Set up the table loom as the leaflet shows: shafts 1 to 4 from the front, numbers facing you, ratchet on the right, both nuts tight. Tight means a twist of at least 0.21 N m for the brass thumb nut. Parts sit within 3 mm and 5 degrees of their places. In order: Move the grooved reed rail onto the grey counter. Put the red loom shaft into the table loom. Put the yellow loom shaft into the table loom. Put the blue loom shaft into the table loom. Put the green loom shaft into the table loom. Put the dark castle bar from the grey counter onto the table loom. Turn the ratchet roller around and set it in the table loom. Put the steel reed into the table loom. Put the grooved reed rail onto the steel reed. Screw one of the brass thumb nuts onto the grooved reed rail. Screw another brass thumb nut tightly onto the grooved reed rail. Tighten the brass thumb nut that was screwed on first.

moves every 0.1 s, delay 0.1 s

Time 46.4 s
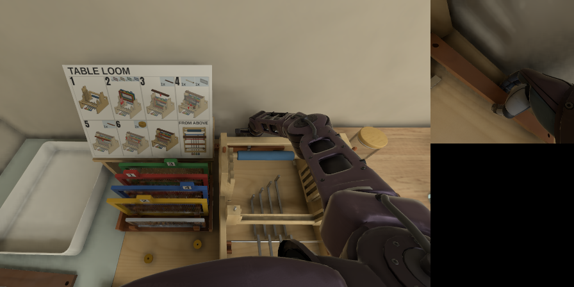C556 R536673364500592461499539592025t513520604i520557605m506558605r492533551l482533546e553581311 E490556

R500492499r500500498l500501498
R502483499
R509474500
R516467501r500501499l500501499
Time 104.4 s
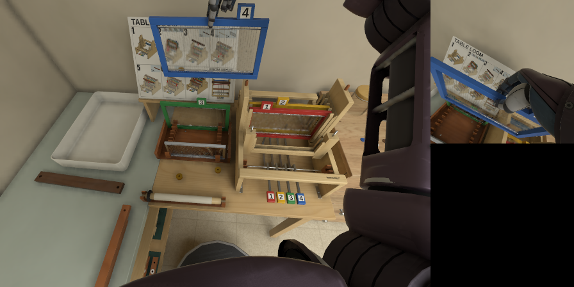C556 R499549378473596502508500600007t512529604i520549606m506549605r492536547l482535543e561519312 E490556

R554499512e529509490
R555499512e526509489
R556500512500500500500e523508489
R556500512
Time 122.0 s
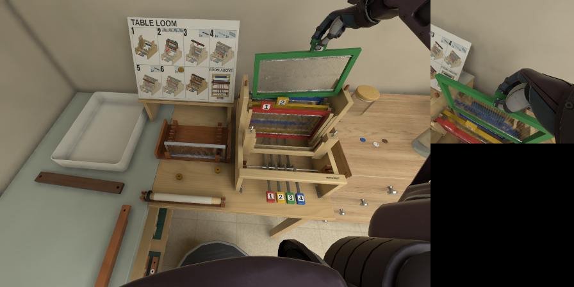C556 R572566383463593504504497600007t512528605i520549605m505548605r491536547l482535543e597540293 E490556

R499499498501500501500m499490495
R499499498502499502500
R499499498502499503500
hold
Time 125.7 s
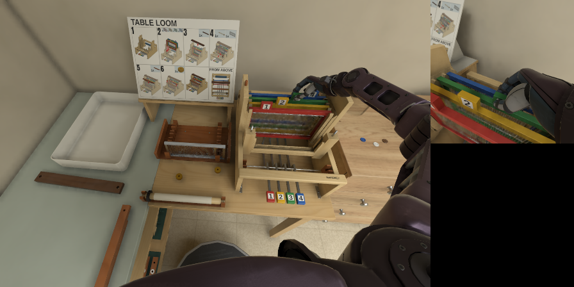C556 R574614383449586506504495600007t512528605i519548605m506547605r491536547l482535543e595561293 E490556

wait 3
Rt501509498i500497499m499495498
Rt499500500i500499500m500499500
R499499499t500498500i500502500m500502500
Rt500496500i500504500m500504500
Rt500491499i500511499m500512499r500500501l500500501
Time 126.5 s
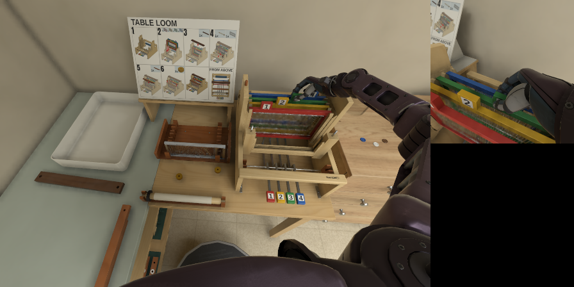C556 R574615384449586506504495600010t512526605i519549605m506548605r491536547l482535543e595561293 E490556

Rt500479499i500521500m500523500r500497503l501498502
Rt500478499i500523500m500522500r500498505l500499504
Rt500484499m500517500r500499503l500499503
Rt500493500r500500502
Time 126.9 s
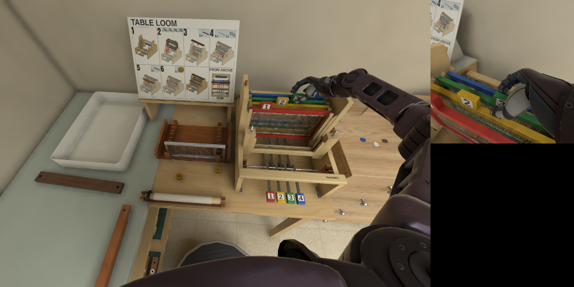C556 R574615384449586506504495600038t512513605i519564605m506564605r492534549l482534544e595561293 E490556

Ri501503500r500501503l500500501
Rl500500501
Rr500501503l500500501
Rr500500502l500500501
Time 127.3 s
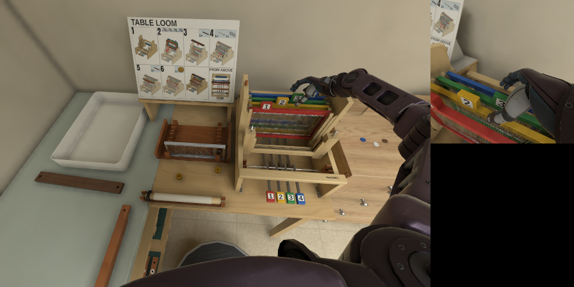C556 R574615384449586506504495600061t512502605i520576605m506576605r492534553l482533547e595561293 E490556

Rl501500501
R499493499r500499501l501500501
R499482499l500500501
R499472491499503497500l500500501
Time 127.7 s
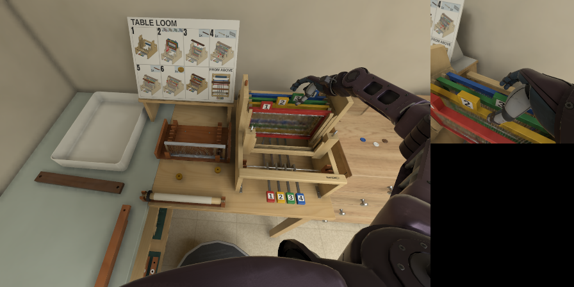C556 R574614384449586506504495600062t512502605i520576605m506576605r492534555l482533548e595561293 E490556

R500467478497508493500l500500501
R501467465496511491500
R501469459496513490500
R501472458495514489500
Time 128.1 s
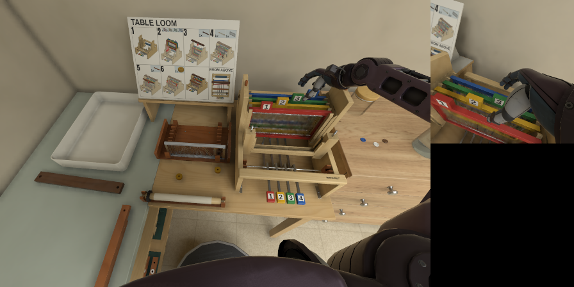C556 R575601374458590508515498599062t512502605i520576605m506576605r492534556l482533549e603551285 E490556

R501472460495514488500
R502472461495514488500
R502473462495513489500
R501477467495512491500
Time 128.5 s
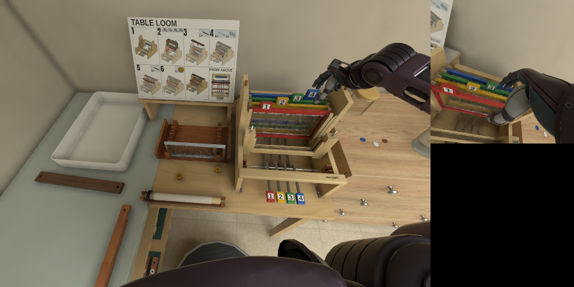C556 R577590359475596510534500594062t512502605i520576605m506576605r492534556l482533550e610547272 E490556

R500482474496509492500
R500489484497505495500
hold
hold
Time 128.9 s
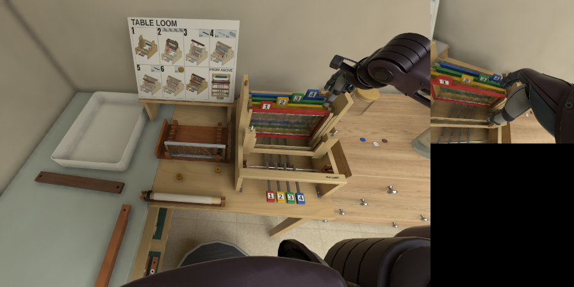C556 R578584350484598508545499590062t512502605i520576605m506576605r492534556l482533550e611546268 E490556

hold
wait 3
R498500500
hold
hold
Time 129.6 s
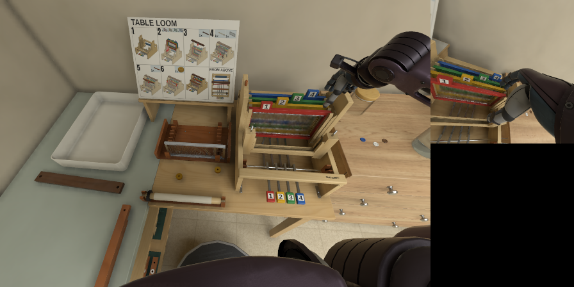C556 R578584349484598508544500590062t512502605i520576605m506576605r492534556l482533550e611546268 E490556

R499500500
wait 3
B500500503
B501499509
B501499516
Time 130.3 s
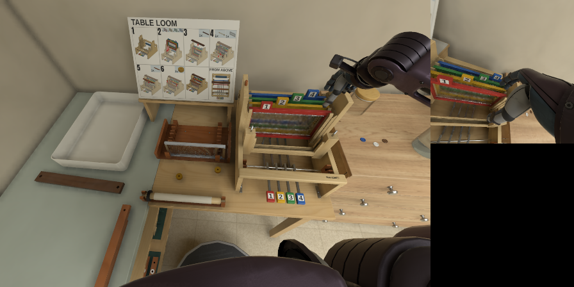C556 R578584350484598507544500590062t512502605i520576605m506576605r492534556l482533550e611546268 E490556

B502499523
B502498530
B503497537
B503497543
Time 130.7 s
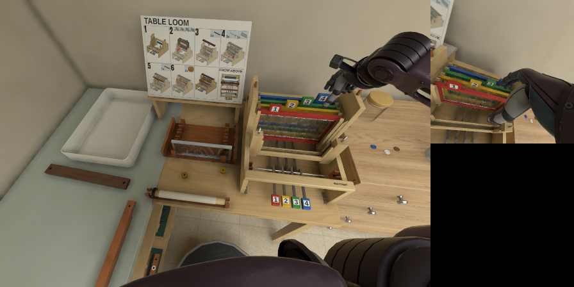C556 R578584350484598508544500590062t512502605i520576605m506576605r492534556l482533550e611546268 E490556

R499500500 B503497549
B504497555
B504497560
B505496564
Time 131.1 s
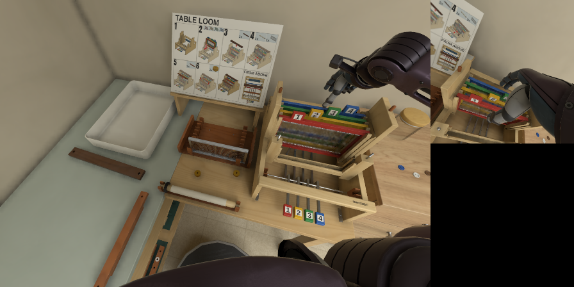C556 R577584350484598507544500590062t512502605i520576605m506576605r492534556l482533550e611546268 E490556

B505495569
B505495573
B506496577
B506496580
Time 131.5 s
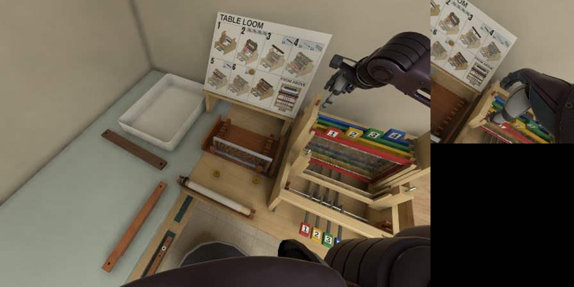C556 R578584350484598507544500590062t512502605i520576605m506576605r492534556l482533550e611546268 E490556

B506495582
B506495585
B506495586
B506495587
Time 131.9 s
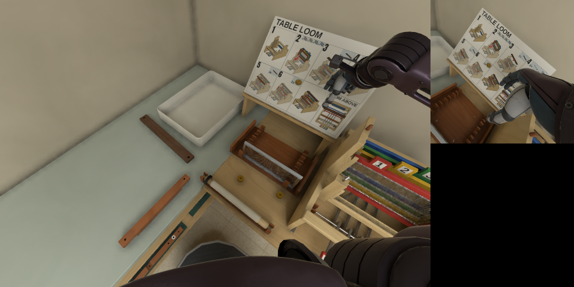C556 R577584350484599507544500590062t512502605i520576605m506576605r492534556l482533550e611546268 E490556

B507495586
B507495587
B506495587
B506495585
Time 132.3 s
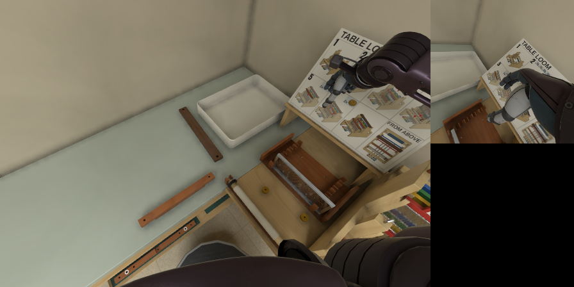C556 R577584350484598507544500590062t512502605i520576605m506576605r492534556l482533550e611546268 E490556

B506495584
B506495582
B506495577
B506495574
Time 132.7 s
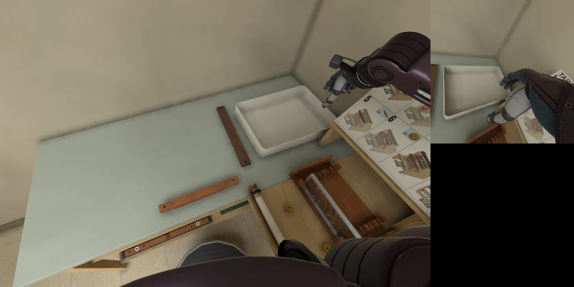C556 R577584350484599507544500590062t512502605i520576605m506576605r492534556l482533550e611546268 E490556

B505496571
B504496567
B504496561
B504496557
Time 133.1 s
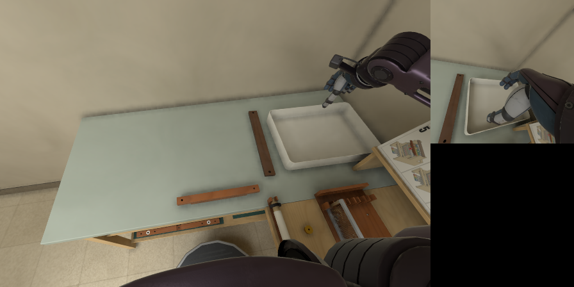C556 R577584350484599507544500590062t512502605i520576605m506576605r492534556l482533550e611546268 E490556

B504497551
B504497545
B503498539
B502498533
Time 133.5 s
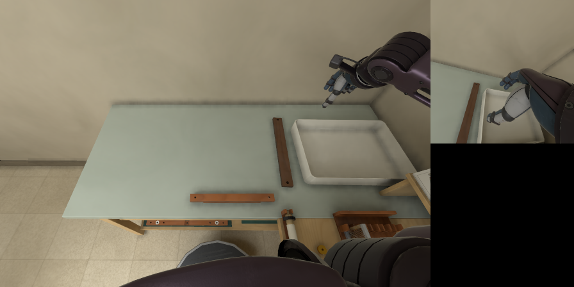C556 R577584350484599507544500590062t512502605i520576605m506576605r492534556l482533550e611546268 E490556

B502498526
B501499519
B501500512
hold
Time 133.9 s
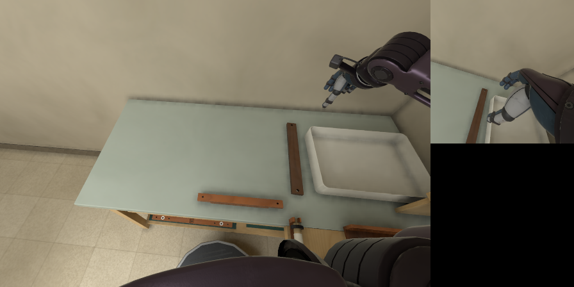C556 R578584350484599507544500590062t512502605i520576605m506576605r492534556l482533550e611546269 E490556

hold
hold
R502511500500504500500
R505524502500508500500
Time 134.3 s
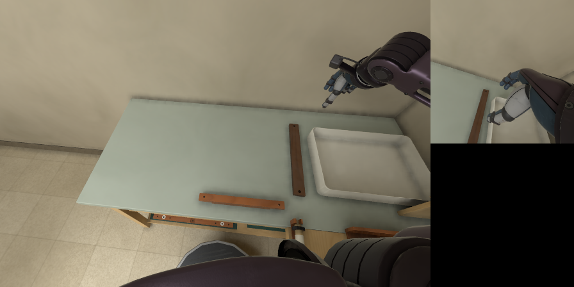C556 R578584350484599507544500590062t512502605i520576605m506576605r492534556l482533550e611546268 E490556

R508539503500513500500
R511547504500516500500
R512552504500518500500
R513553504501518500500
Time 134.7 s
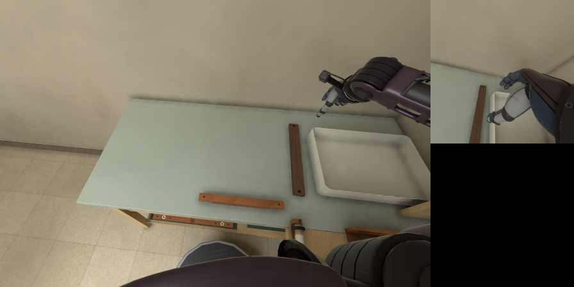C556 R581598351486598509558501581062t512502605i520576605m506576605r492534556l482533550e611548270 E490556

R512553504501518499500
R512553504500518499500
R511551504500519500500
R509548503500519500500e485514525
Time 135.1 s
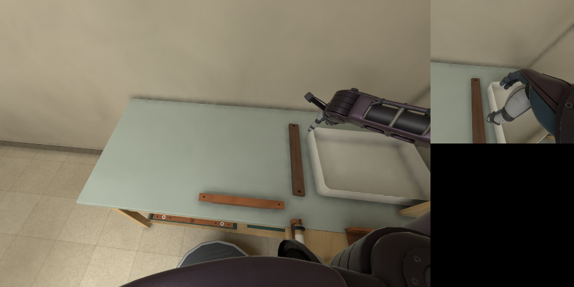C556 R587620353489598513577500564062t512502605i520576605m506576605r492534556l482533550e607553278 E490556

R507542502501519499500
R505535501501519499500
R502530500500520500500
R500527500500520500500
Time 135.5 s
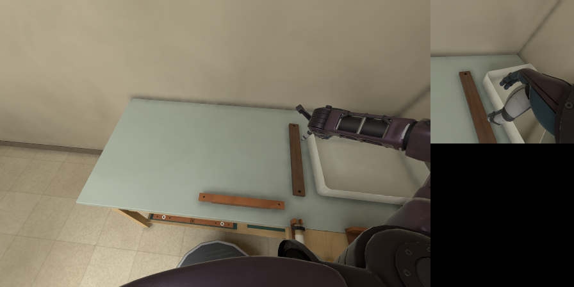C556 R590638354493598516591500541062t512502605i520576605m506576605r492534556l482533550e601559287 E490556

R498524500500519500500
R498523499500519499500
R499523499500519499500
R499524499500519500500
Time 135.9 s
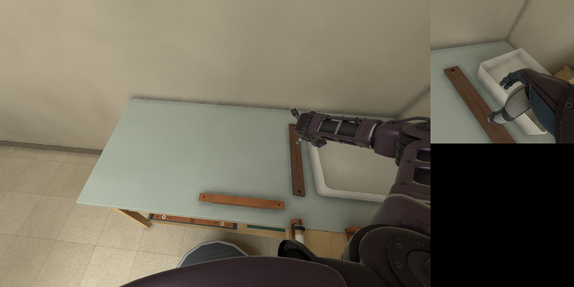C556 R591648354497598517599500515062t512502605i520576605m506576605r492534556l482533550e593566294 E490556

R499525500500519500500
R498526500500518500500
R498529499500512500500
R499529499500506500500
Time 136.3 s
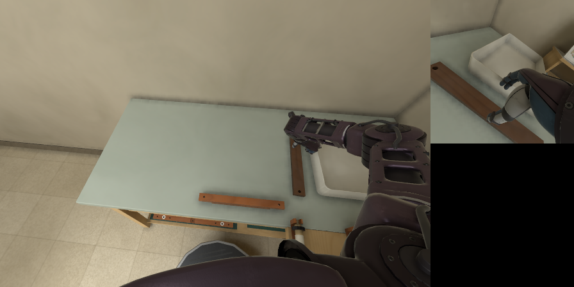C556 R591659354502598517599500488062t512502605i520576605m506576605r492534556l482533550e584575299 E490556

R499522499
R499514499
R499507499
R499504499
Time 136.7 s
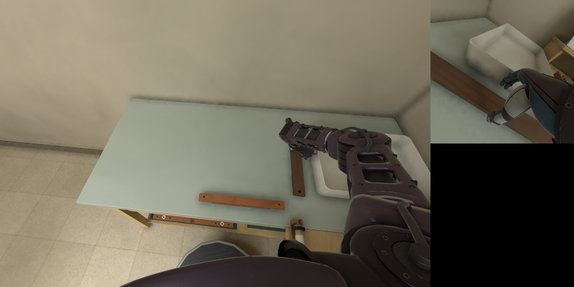C556 R590668354503599517599500483062t512502605i520576605m506576605r492534556l482533550e577582300 E490556

hold
hold
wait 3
R500498499
Re500497502
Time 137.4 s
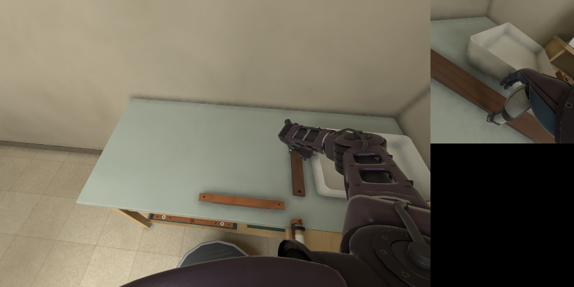C556 R590670354503598517599500483062t512502605i520576605m506576605r492534556l482533550e576583300 E490556

hold
R499499500
hold
hold
R499500499
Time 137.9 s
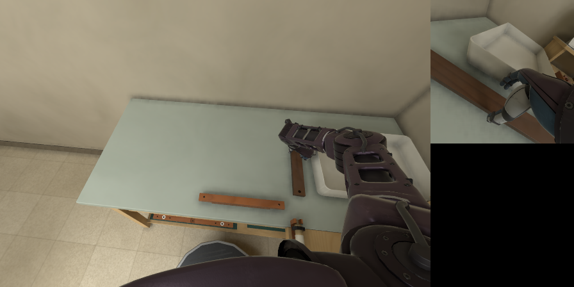C556 R591669354503598517599500483062t512502605i520576605m506576605r492534556l482533550e576582301 E490556

R499503499
R499505499
R498506499
R499505499
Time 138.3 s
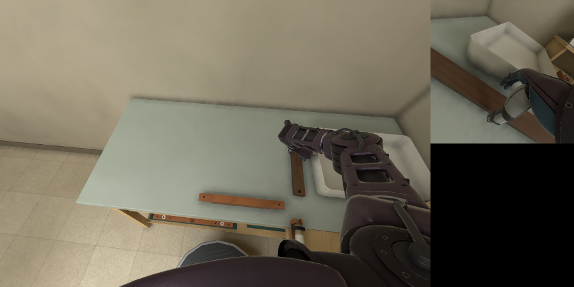C556 R590671354503599517599500483062t512502605i520576605m506576605r492534556l482533550e575583301 E490556

R499505499
R499505499
R498505499
R499505499
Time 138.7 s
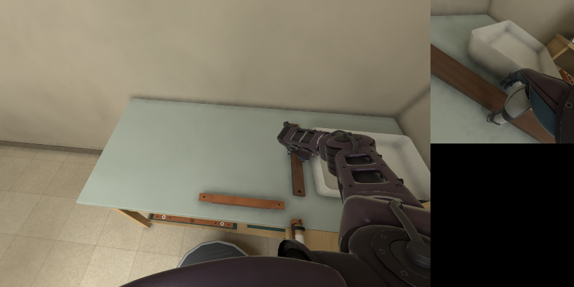C556 R590673354503598517599500483062t512502605i520576605m506576605r492534556l482533550e573585301 E490556

R500505499
R500505499
R499499499
Rm499500501
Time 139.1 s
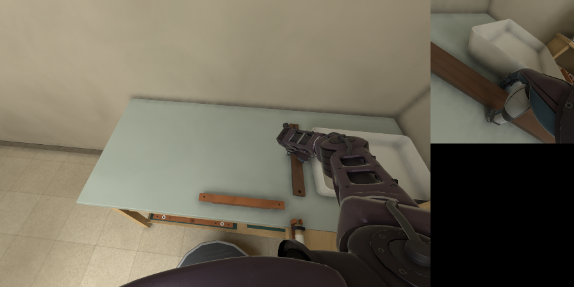C556 R591675354503598517599500483062t512502605i520576605m506576604r492534556l482533550e571587301 E490556

R500499500
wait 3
Ri500499500m500499500
R498500500t500504500i500495500m500495500
hold
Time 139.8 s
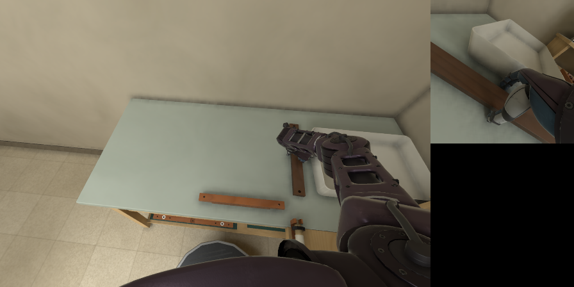C556 R590675354503598517599500483062t512502605i520576605m505577605r492534556l482533550e572586301 E490556

Rt500504500i500495500m500495500
Rt500504500i500495500m500495500
Rt500504500i500495500m500495500
Rt500504500i500495500m500495500
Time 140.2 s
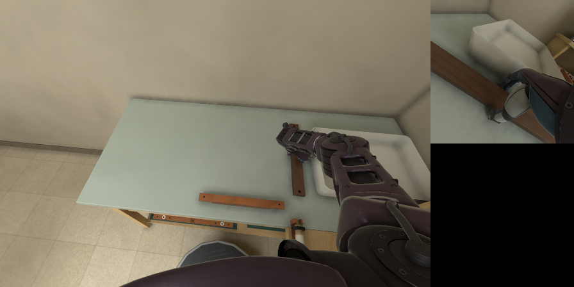C556 R590675354503598517599500483052t512506605i520570605m505572605r492534556l482533550e571586301 E490556

Rt500504500i500495500m500495500
Rt500504500i500495500m500495500
Rt500504500i500498500m500495500
Rt500499500i499500500m500495500
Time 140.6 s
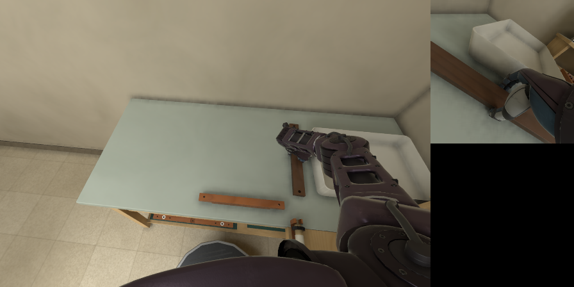C556 R590675354503598517599500483043t512511605i520565605m505568605r492534556l482533550e571586301 E490556

Rm500495500
Rt500502500i500498500m500499500
Rt501509499i500495499m500498499r500500499
Rt501515498i500493499m500496499r500500497l500500498
Rt501517498i499492499m500494499l501500498
R500499499i499491499m499493499
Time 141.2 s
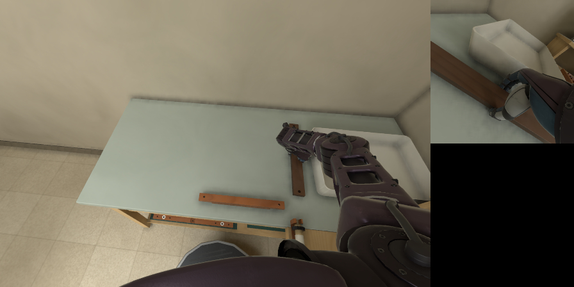C556 R590675354503598517599500483040t513512604i520564605m506565605r492534555l482533549e571586301 E490556

R500491499m499492499r500500498l501501498
R500480499t501515497r500500498l500500498
R500464499500499499500t501516497r500500498
R499452499500498500500m500493498r500500498l500500498
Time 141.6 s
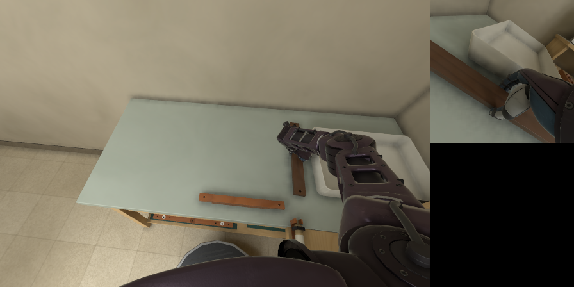C556 R590672354503598517599500483039t512512605i520564605m505564605r492534552l482534546e575584301 E490556

R499450499500494500500
R500458499500488500500r500500498l500501498
R500467499500482500500e525474489
R500473499500480500500
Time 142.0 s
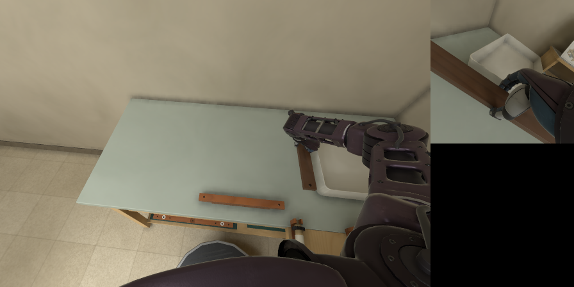C556 R590654354502598517600500492039t512512605i520564605m505564605r492534550l482534545e587572298 E490556

R499475499500480500500r500501499l500501499
R499476499500481500500
R499475499500481500500
R497474501500480500500
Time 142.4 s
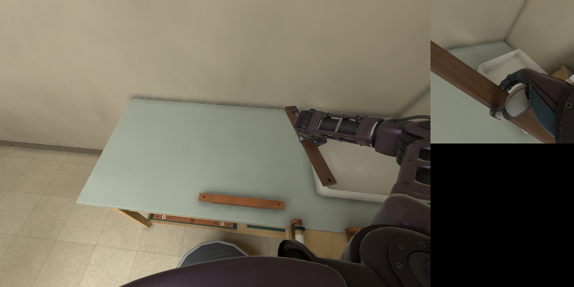C556 R590644354497598517598500520039t512512605i520564605m505564605r492534548l482535543e595564292 E490556

R494473503500480500500r500501499
R490471505500480500500
R486469507500480500500
R483467508500481500500
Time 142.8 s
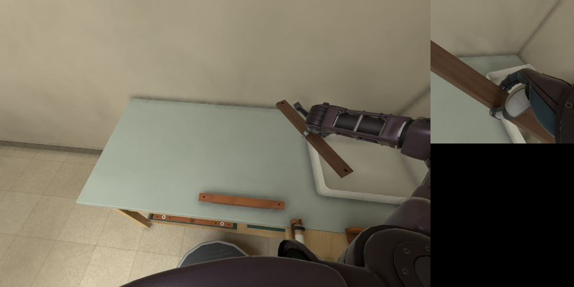C556 R588633356492598516589500546039t512512605i520564605m505564605r492535547l482535543e601558286 E490556

R480466510500481500500
R478464512500480500500
R477464512500480500500
R476464513500480500500e500488502
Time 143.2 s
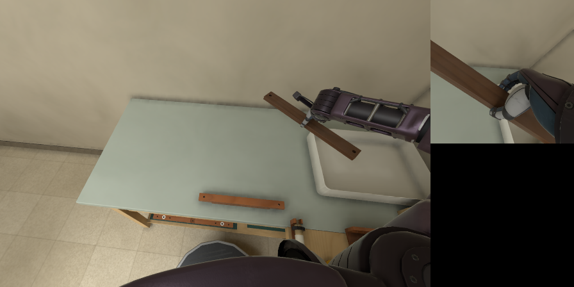C556 R580620360489599513573500569039t512512605i520564605m505564605r492535547l482535543e603554284 E490556

R476464512500480500500e499488503
R476464513500480500500e498488505
R477464512500481500500
R477464512500481500500
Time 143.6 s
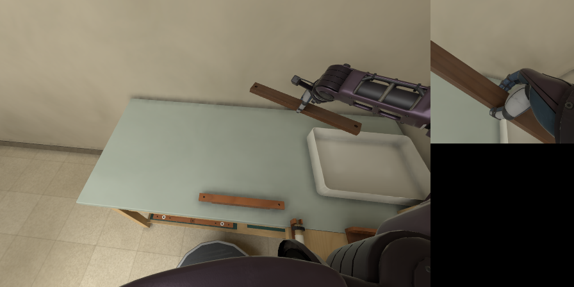C556 R571606365486599509551500586039t512512605i520564605m505564605r492535547l482535543e603549285 E490556

R476464512500480501500
R476464512501480500500
R479467511501482500500
R481471510500484500500
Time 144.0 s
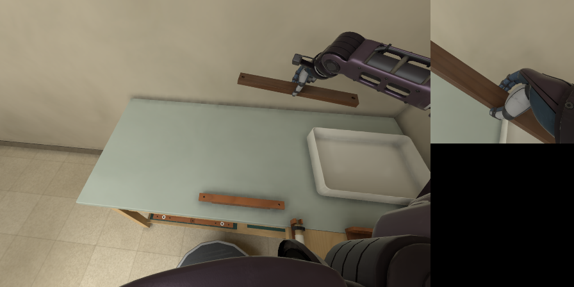C556 R562591370483599504525500597039t512512605i520564606m505564605r492535547l482535543e601545288 E490556

R486479507500488500500
R490486504500493500500
R495492501500496500500
R497495500
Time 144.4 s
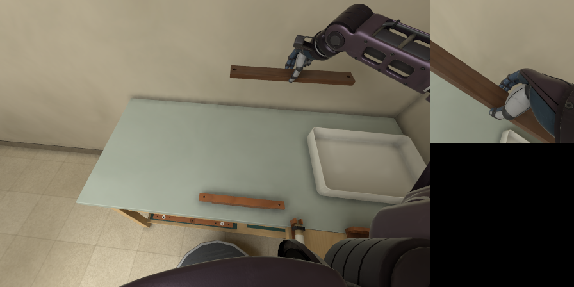C556 R556583373483599502508500600039t512512605i520564606m505564605r492535547l482535543e598543292 E490556

R498497499
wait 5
R499499498
hold
hold
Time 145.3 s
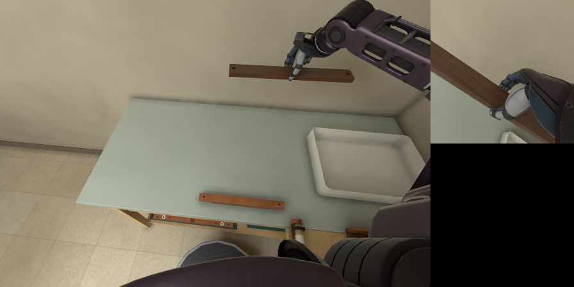C556 R555582373483599501506500600039t512512605i520564606m505564605r492535547l482535543e598542292 E490556

hold
B500500498
B500500493
B499501487
B498502480
B498502473
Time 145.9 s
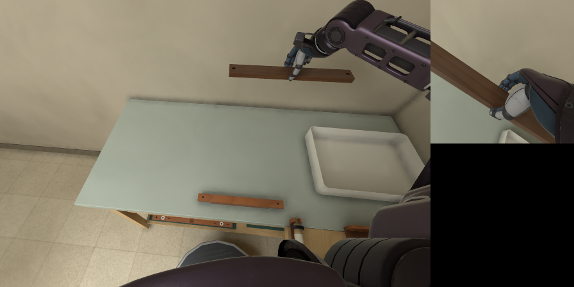C556 R555582373483599501506500600039t512512605i520564606m505564605r492535547l482535543e598542292 E490556

B498502466
B498502459
B497503454
B497503449
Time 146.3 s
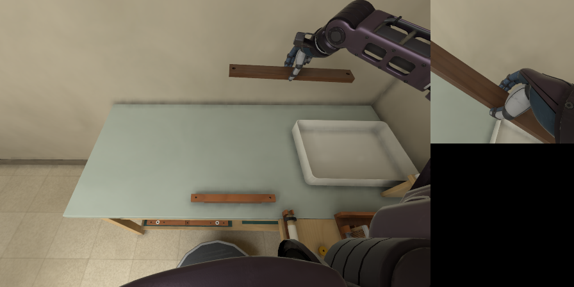C556 R555582373483599501506500600039t512512605i520564606m505564605r492535547l482535543e599542290 E490556

B497504443
B496504437
B496505433
B496505429
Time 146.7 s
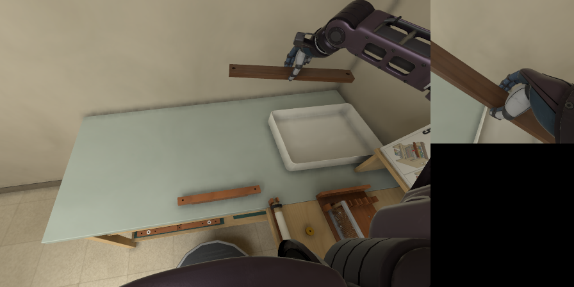C556 R555582373483599501506500600039t512512605i520564606m505564605r492535547l482535543e598542292 E490556

B496505424
B495505421
B495505418
B495506417
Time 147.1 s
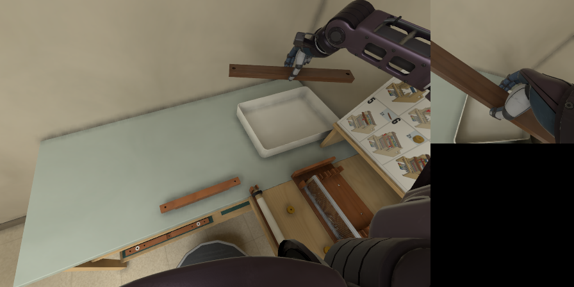C556 R555582373483599501506500600039t512512605i520564606m505564605r492535547l482535543e598542292 E490556

B495506415
B495506414
B495506412
B495506412
